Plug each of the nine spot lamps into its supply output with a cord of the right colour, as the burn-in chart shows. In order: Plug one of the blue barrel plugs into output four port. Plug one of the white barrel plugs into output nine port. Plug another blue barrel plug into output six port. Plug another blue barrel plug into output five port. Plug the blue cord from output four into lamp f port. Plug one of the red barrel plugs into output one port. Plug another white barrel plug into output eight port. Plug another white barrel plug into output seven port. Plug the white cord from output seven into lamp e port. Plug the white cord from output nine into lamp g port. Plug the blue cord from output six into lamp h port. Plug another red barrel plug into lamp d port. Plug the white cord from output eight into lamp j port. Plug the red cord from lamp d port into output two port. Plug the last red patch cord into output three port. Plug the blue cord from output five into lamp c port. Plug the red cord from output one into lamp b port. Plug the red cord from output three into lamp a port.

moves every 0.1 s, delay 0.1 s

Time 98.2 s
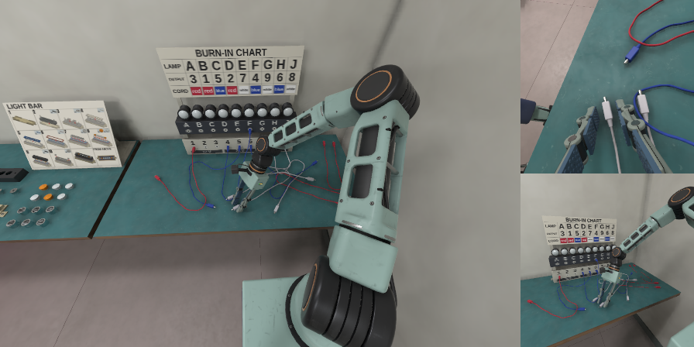C550 R480672353458587473446500584030e561550335

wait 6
R500499500500500500490
R500499500500500500490
R500500500500500500482
hold
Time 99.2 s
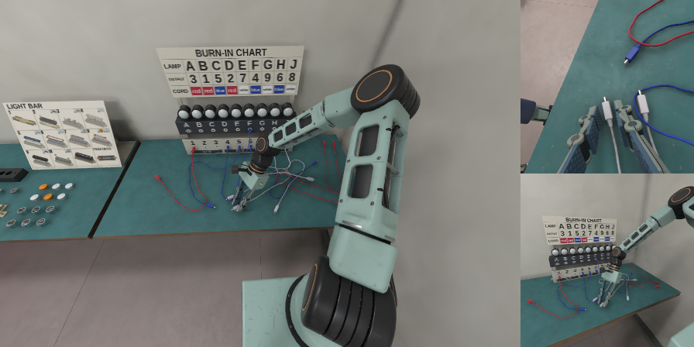C550 R480671353458587473446500584017e561550335

hold
R500500500500500500497
hold
hold
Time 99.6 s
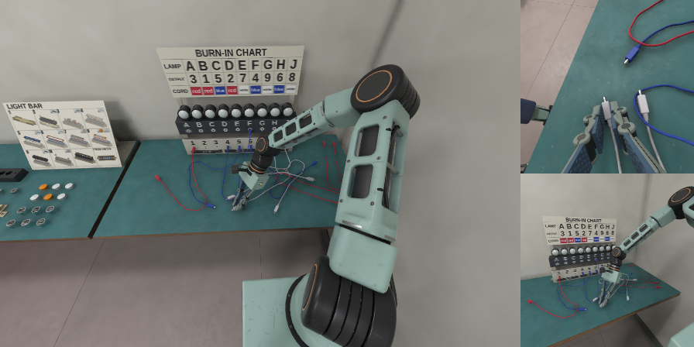C550 R480671353458587473446500584011e561550335

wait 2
R500491500
R501480501500501499494
R503471505500505497494
R504468510500511495494
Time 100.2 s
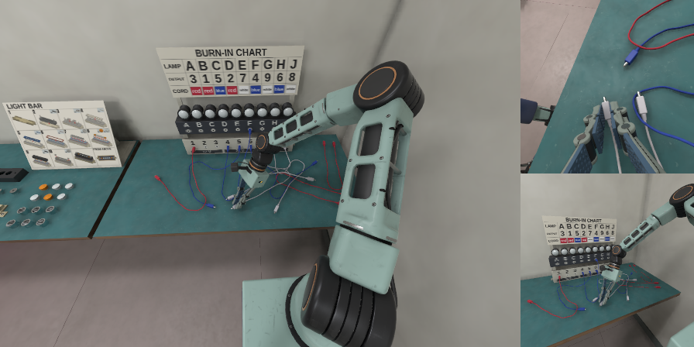C550 R481666353459587474447501585011e560544332

R507471516499517493500
R510479520499522491500
R511485524500525490500
R511486525501527490500
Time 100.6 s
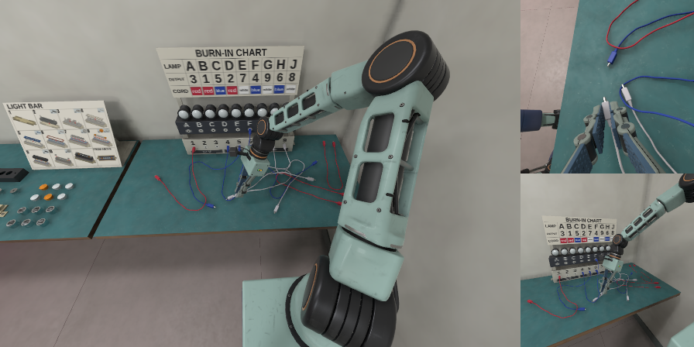C550 R484655361463591484473506596010e554531324

R511486524501528491500
R512486524502528493500
R512487525503527494500
R512488525503528495500
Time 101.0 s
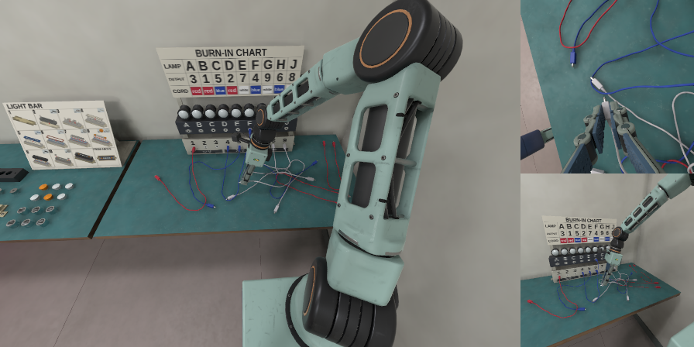C550 R489649370470595498510505599010e548524319

R511490524503528496500
R511492524504528497500
R511495524505528498500
R512498524505528499500
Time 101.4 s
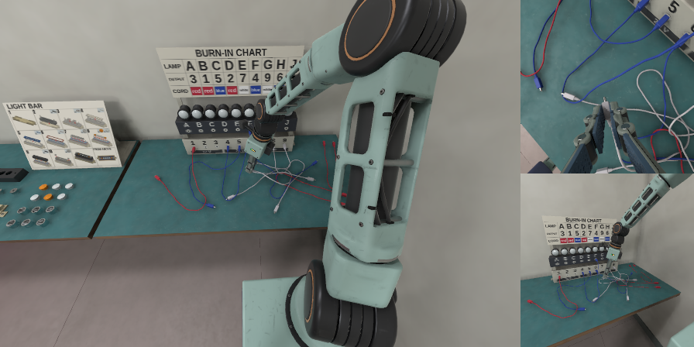C550 R494644382478596515554499584010e537518313

R512500524505528500500
R512501524506528501500
R512501524507528502500
R512501524508528503500
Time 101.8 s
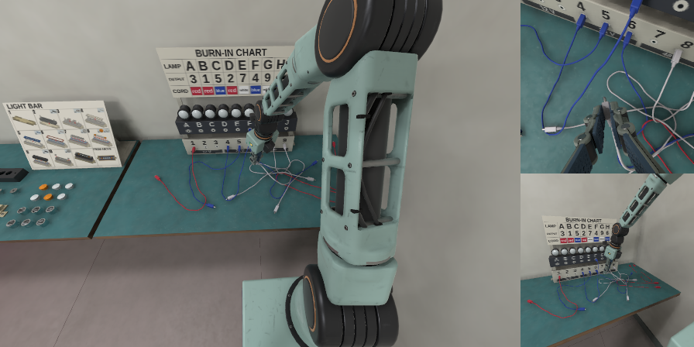C550 R499644392487594530584495554010e528517312

R511501525509527504500
R511501526509526505500
R510502534508523505500
R507505541507519504500
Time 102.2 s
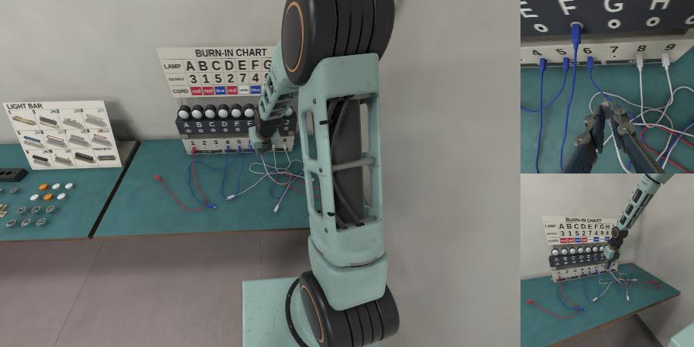C550 R504645404495589545599497517011e517520314

R503512541504511503500
R500518534
R501524521501500500500
R500526509
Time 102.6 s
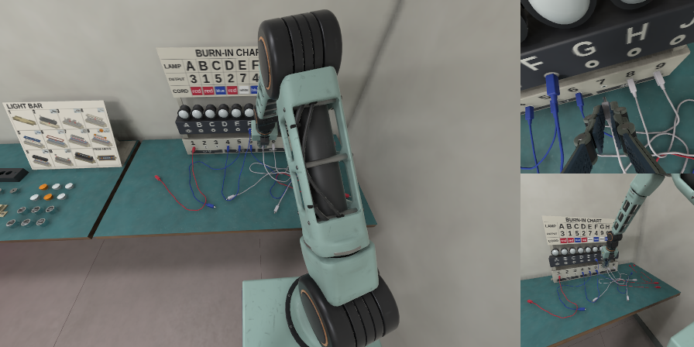C550 R505650420498587549600500503010e513530323

R499524502
R500517500
R500509499
hold
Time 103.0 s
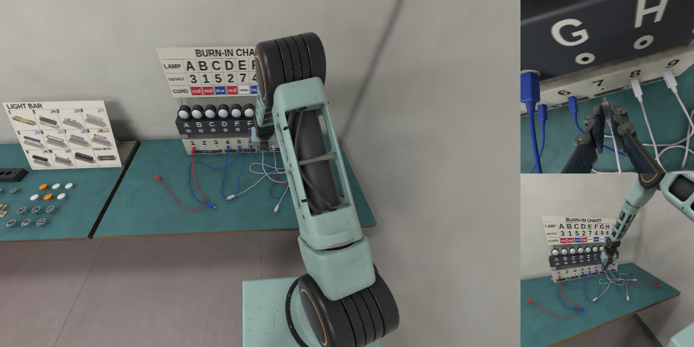C550 R505659421498587550600500503010e512534327

hold
hold
R500500501
R500501503
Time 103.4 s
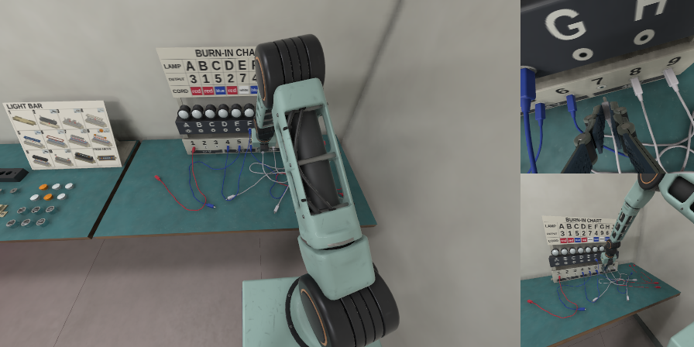C550 R505659421498587550600500503010e512534327

R499501504
R499501505
R499500506
R500500505
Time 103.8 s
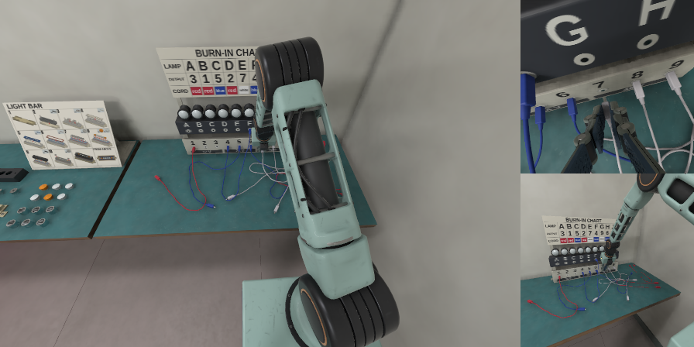C550 R505660423498587550600500503010e513536328

R500500504
R500500505
R500500505
R500500504
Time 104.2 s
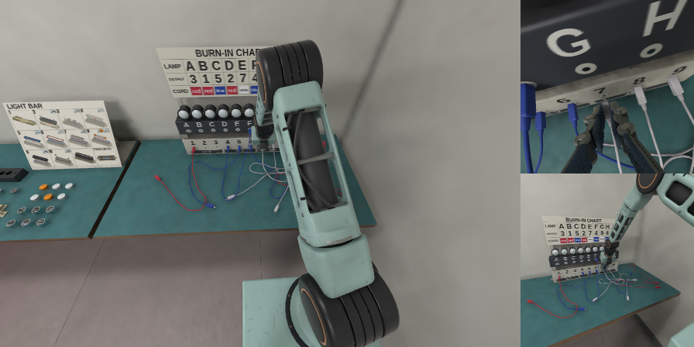C550 R505660425498587550600500503010e513537329

R500500504
R499500506
R499500507
R499500507
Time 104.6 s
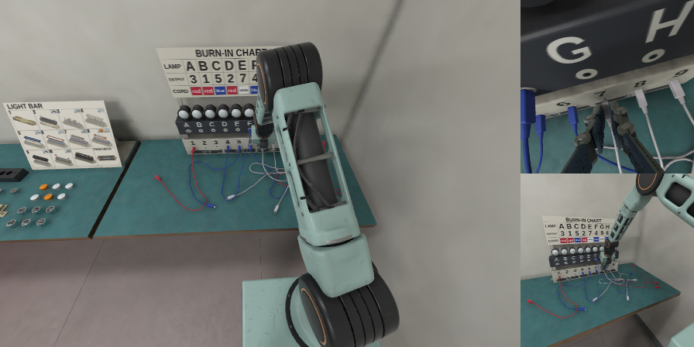C550 R505660427498587549600500503010e513538330

R499500508
R499500509
R499500510
R499500511
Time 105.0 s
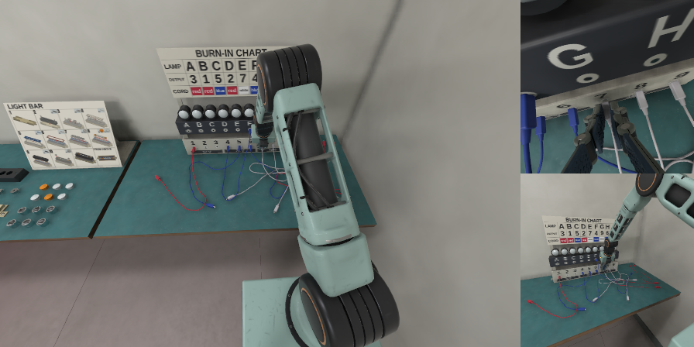C550 R505660428499587549600500503010e513539331

R499500510
R499500510
R499500511
R500502501500500500500
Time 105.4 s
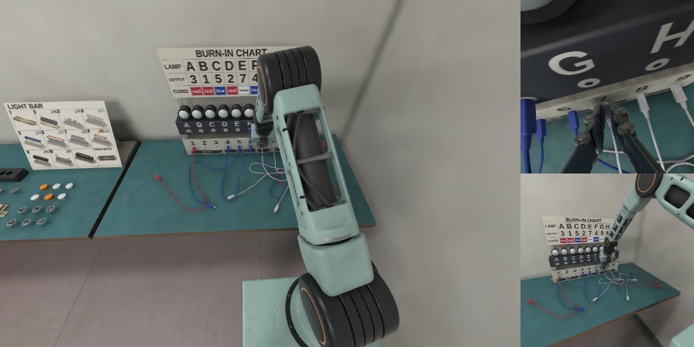C550 R505660429499588548600500503010e513539332

R500501501501500500500
hold
hold
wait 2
R500500501501499500500
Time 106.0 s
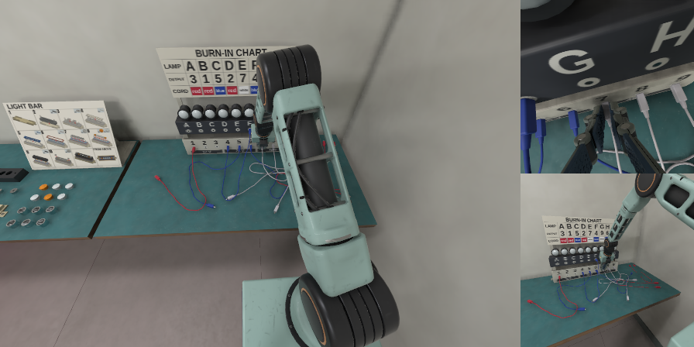C550 R505660428499587549600500503010e513539331

R500500500
R500500499
hold
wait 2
R500500499500500500519
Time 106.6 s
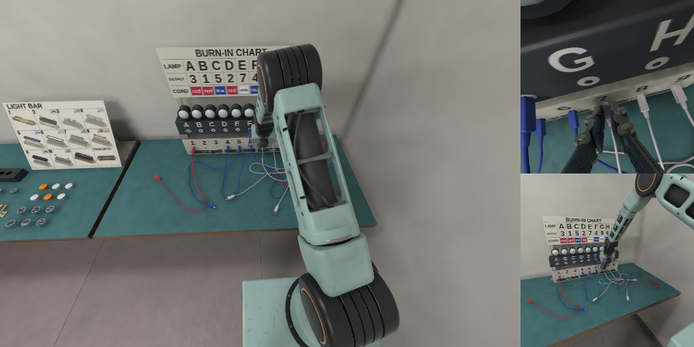C550 R505660428498587550600500504010e513538330

hold
hold
hold
hold
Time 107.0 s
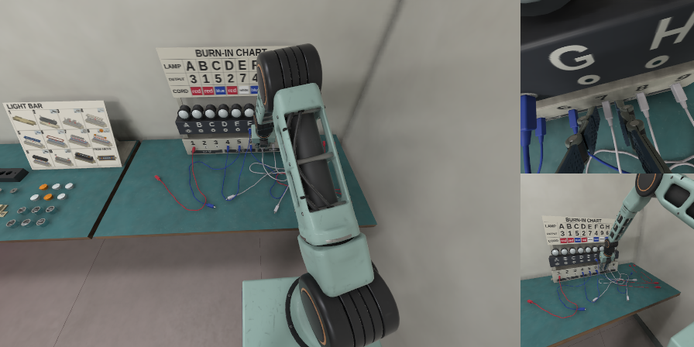C550 R505660427498587550600500504030e513538330

hold
R500496496
R500488490
R500481483499497499500
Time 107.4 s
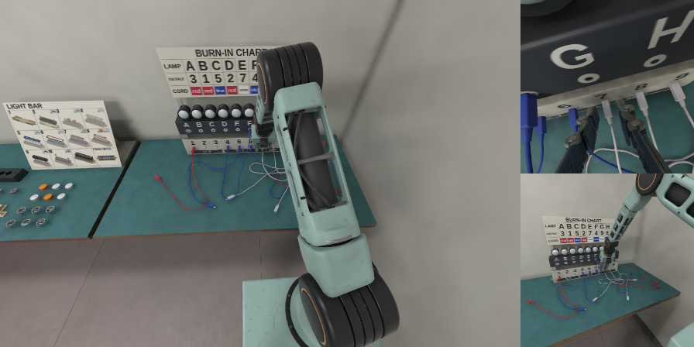C550 R505658425498587550600500504030e513536328

R498477476497492498500
R496480473494485496500
R493488473492478495500
R492495475491473495500
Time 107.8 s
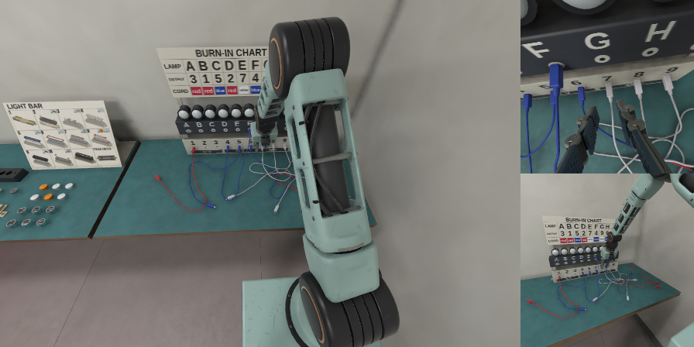C550 R503650415493590543597495525030e521527322

R492497476491472496500
R491497476492471497500
R491498476493471498500
R491499476493470499500
